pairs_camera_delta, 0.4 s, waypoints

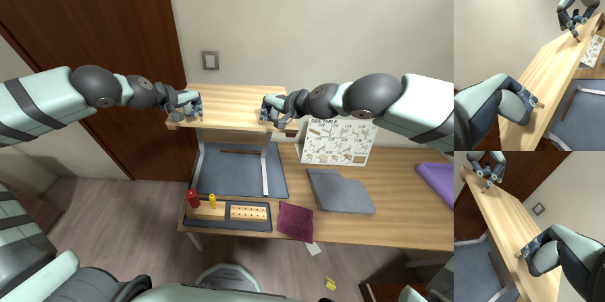R 115 -107 489, -22 42 88, -37 -87 33, 0, tips 18 37 67, 14 41 105, 5 37 62, -9 34 55. L -89 -123 502, 26 45 85, -49 82 -29, 0, tips 18 -37 67, 14 -40 104, 5 -37 62, -8 -34 55. Base. Head 6 48. Camera 823, 0 -67 -74

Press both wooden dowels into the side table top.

R: position x=+1 y=+5 z=+7 rotation rx=-0.6 ry=+0.2 rz=-0.2 thumb thumb_x=+1 thumb_y=+0 thumb_z=+0 index index_x=+0 index_y=+0 index_z=+0 middle middle_x=+0 middle_y=+0 middle_z=+0 ring ring_x=+0 ring_y=+1 ring_z=+0 | L: position x=+0 y=+5 z=+9 rotation rx=-0.4 ry=-0.2 rz=+0.1 thumb thumb_x=+0 thumb_y=+0 thumb_z=+0 index index_x=-1 index_y=-1 index_z=+1 middle middle_x=+0 middle_y=+0 middle_z=+0 ring ring_x=+0 ring_y=+0 ring_z=+0 | base forward=+0 left=+0 turn_left=+0.0
